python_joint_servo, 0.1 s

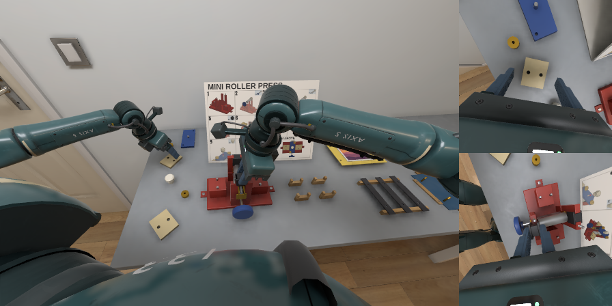R joints 86 10 -83 104 -95 84 -22, 370 81 158, 4 24 -97, 90 40 14, 19. L joints 49 77 -59 105 -107 64 16, 467 404 59, 34 -6 -94, -19 -98 -1, 84. Torso joints 366. Base. Camera 107 26 497, 68 23 -69, 32 -95 0
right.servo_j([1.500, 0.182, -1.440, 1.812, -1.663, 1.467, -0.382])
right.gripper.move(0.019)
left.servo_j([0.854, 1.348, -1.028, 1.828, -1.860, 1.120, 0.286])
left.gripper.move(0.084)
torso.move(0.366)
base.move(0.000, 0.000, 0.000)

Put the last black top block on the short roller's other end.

right.servo_j([1.488, 0.185, -1.437, 1.798, -1.655, 1.455, -0.399])
right.gripper.move(0.000)
left.servo_j([0.854, 1.347, -1.028, 1.826, -1.859, 1.120, 0.285])
